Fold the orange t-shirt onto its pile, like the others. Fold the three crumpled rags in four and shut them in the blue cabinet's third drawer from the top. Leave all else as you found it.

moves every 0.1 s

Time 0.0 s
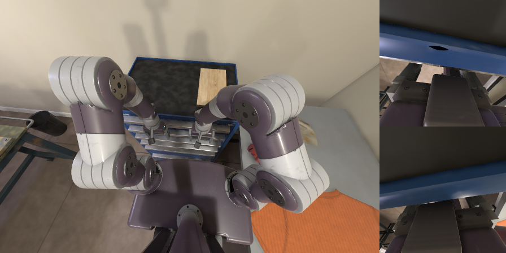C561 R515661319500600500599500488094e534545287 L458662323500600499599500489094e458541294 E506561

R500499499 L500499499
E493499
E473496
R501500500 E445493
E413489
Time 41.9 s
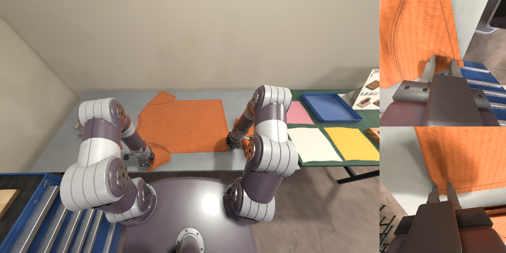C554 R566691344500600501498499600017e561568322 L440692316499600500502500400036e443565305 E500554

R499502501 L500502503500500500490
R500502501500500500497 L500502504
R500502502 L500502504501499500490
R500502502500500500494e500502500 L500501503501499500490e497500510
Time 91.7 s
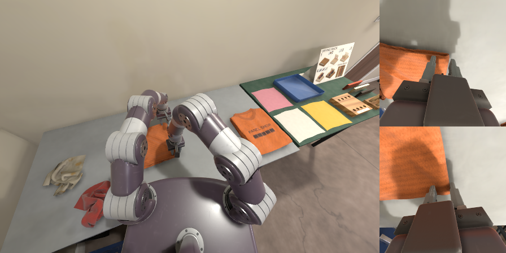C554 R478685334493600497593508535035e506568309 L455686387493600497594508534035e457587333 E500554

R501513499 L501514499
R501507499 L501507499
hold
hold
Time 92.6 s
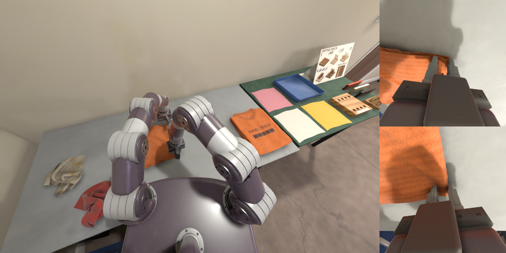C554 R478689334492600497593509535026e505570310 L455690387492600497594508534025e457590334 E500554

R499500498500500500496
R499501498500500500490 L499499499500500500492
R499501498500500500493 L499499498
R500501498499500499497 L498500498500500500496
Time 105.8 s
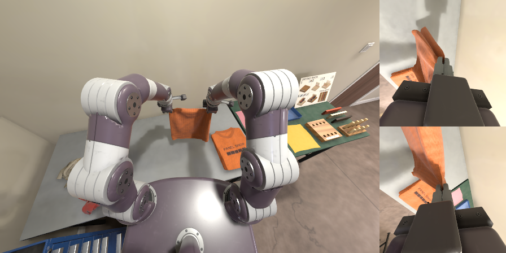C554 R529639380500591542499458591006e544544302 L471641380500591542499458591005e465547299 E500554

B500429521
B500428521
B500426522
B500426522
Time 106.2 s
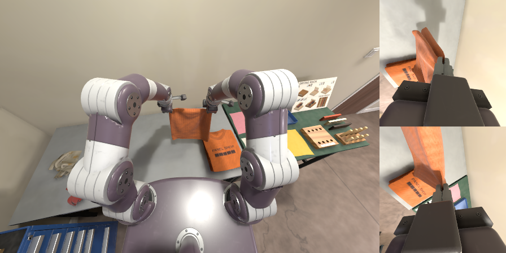C554 R529639381500591542499458591006e543544303 L471641380499591542500458591005e464548299 E500554

B499426522
B499428522
B500429522
R498499499500500500490 B500430521
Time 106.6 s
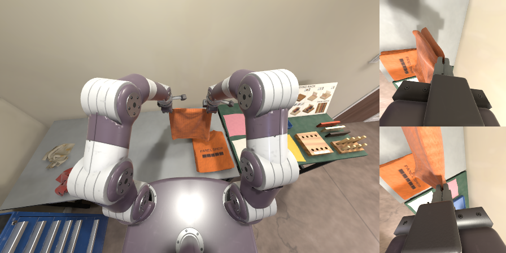C554 R529639381500591542500458591006e542544303 L471641380499591542500458591005e464547299 E500554

B500434520
B500439518
B500442517
B499446516
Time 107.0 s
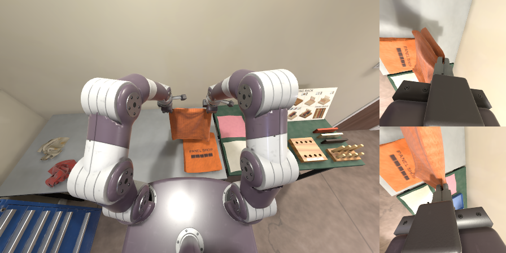C554 R529639381499591542500458591005e539545302 L471641380499591542500458591005e460548299 E500554

B499453514
B499459512
B500464511
B500471509
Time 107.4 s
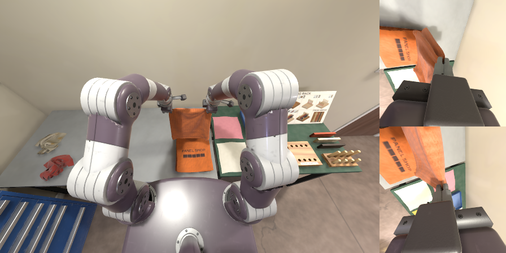C554 R528639381499591542500458591005e539544303 L471641380499591542500458591005e460547300 E500554

R498499499 B500477507
B499485505
B500492503
L498499498
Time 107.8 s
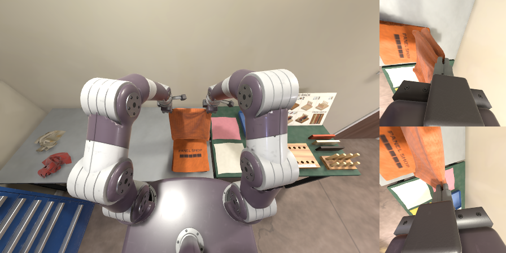C554 R528639380499591542500458591005e538544302 L471641380499591542500458591005e459547299 E500554

hold
hold
hold
hold
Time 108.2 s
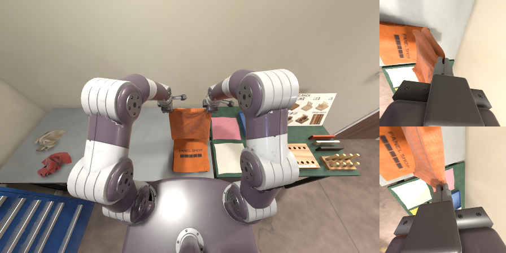C554 R529639380500591542500458591005e540544302 L471641380499591542500458591005e461548299 E500554

hold
hold
hold
hold
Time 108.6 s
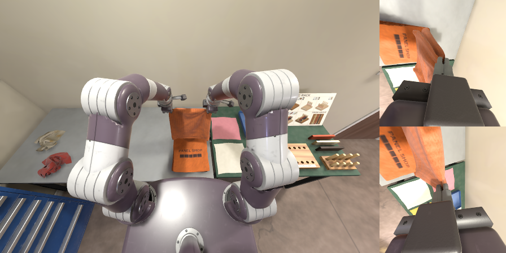C554 R529639380500591542500458591005e540544302 L471641380499591542500458591005e461548299 E500554

hold
hold
hold
hold
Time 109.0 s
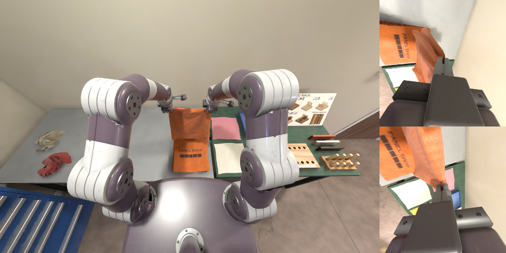C554 R529639380500591542500458591005e540544302 L471641380499591542500458591005e461548299 E500554

hold
hold
hold
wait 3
R501499507502500500500 L501499506502500500500
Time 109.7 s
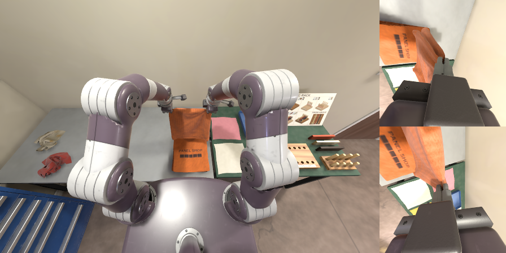C554 R529639381500591542500458591005e540544302 L471641380499590543500457590005e461548299 E500554

R501499516504499500500 L501499515504500500500
R501500525506499500500 L501500525505499500500
R501501531507499500500 L501500532507499500500
R501502534508499500500 L501500534508499499500
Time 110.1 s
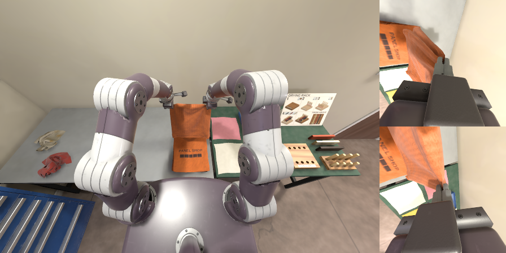C554 R529639390499588548499452588005e540548308 L472641390499588548499452588005e462551305 E500554

R501502533509499500500 L501501532509499499500
R501503530509500500500 L501502529509499500500
R501506528508500500500 L500505527508500500500
R500513526506500500500 L500513527507500500500
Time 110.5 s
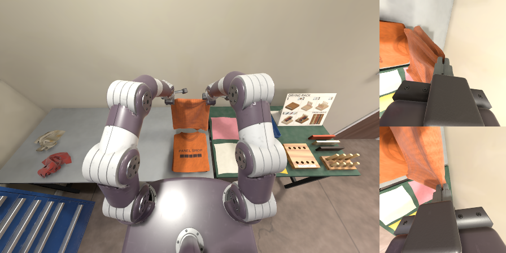C554 R530642406499581558499442581005e539554315 L472644404499581558499442581005e462557312 E500554

R499521524504500500500 L500521525
R500527518 L500527518
R500529508500499500500 L500528508500500500500
R500529491496499500500 L500528492497500500500
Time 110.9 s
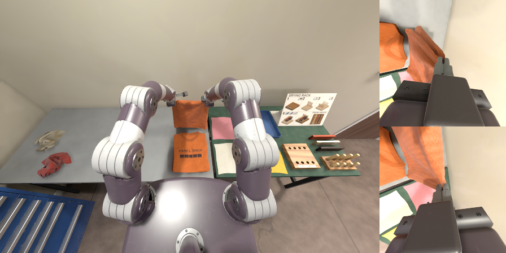C555 R530653412499580559499441580005e538564322 L472654410499581559498441581005e463567319 E500554

R500528478493500499500 L500528479493500500500
R501526472492500499500 L501526473491500499500
R500524471491500500500 L501525472491500499500
R500524470490500500500 L501524471490500500500
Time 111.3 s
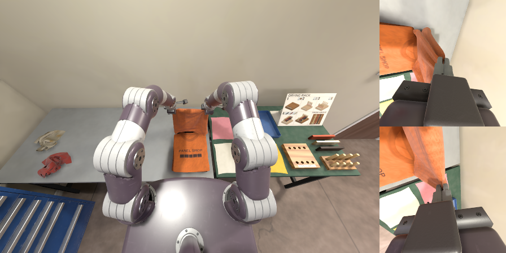C554 R530666401499588548499452588005e538566324 L472667400499588548498452588005e464569321 E500554

R500523470490500499500 L501523470490500500500
R501521469490500499500 L501521469490500500500
R501519468490500500500 L501520468490500499500
R500519467490500500500 L501520468490500499500
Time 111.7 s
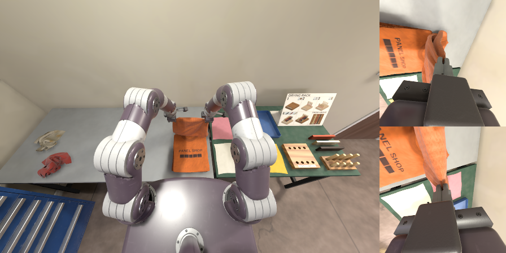C554 R530675388500594535499465594005e537567325 L472676387500594535498465594005e464570321 E500554

R500520468490500500500 L500521469490500500500
R500521469491500500500 L500522470491500500500
R501522470492500500500 L501522471492500500500
R501522471493499500500 L501522471493500500500
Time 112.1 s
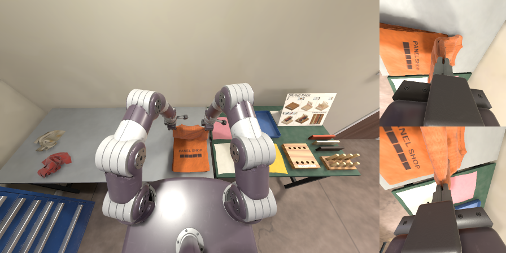C554 R530684376500597524499476597005e537569326 L473686375500597523498477597004e465572322 E500554

R501522472494500500500 L500522472494500500500
R501522471494500499500 L500523472494500500500
R500522471494500499500 L501523472494500500500
R500522472493500500500 L501523472494500499500
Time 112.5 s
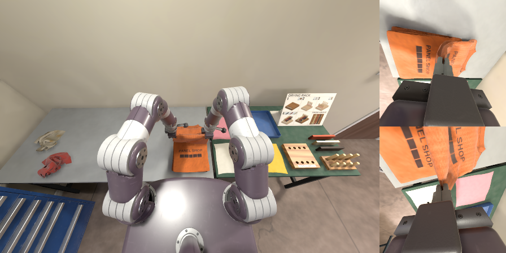C554 R531694365500599515498485599005e536574327 L473696364500599515498485599004e466576323 E500554

R500523472493500500500 L501523472494500499500
R500523472494500500500 L500523472493500500500
R500522472495500500500 L500522473494500500500
R501521471496500500500 L501522472495500500500
